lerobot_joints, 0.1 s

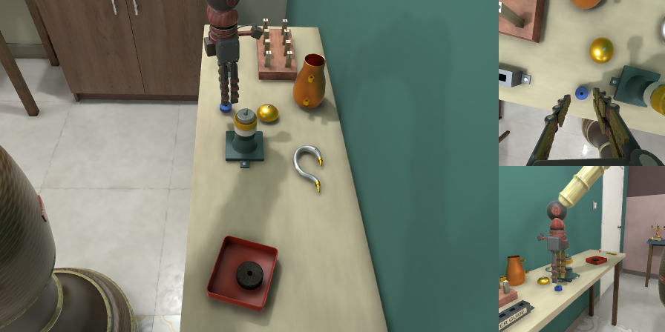R joints -13 46 13 78 -1 41 -159, 714 148 71, 3 -1 -100, -14 -99 1, 49. Torso joints 261. Camera 374 -632 799, 30 55 -78, 90 -43 4
{"j1.pos": -12.5, "j2.pos": 45.7, "j3.pos": 13.2, "j4.pos": 78.2, "j5.pos": -1.4, "j6.pos": 41.1, "j7.pos": -158.5, "grip.pos": 37, "t1.pos": 261.5}

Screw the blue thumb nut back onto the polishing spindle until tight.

{"j1.pos": -12.2, "j2.pos": 47.9, "j3.pos": 13.1, "j4.pos": 76.4, "j5.pos": 0.2, "j6.pos": 42.4, "j7.pos": -161.2, "grip.pos": 37, "t1.pos": 261.6}
